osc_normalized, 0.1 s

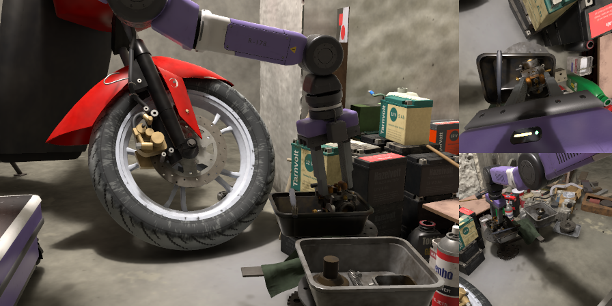R 1003 -20 257, 18 2 -98, 98 13 18, 43. Camera 653 -882 543, 15 96 -23, 99 -16 -1

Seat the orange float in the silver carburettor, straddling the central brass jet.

[0.006, 0.002, 0.015, 0.000, 0.000, 0.000, 0.37]
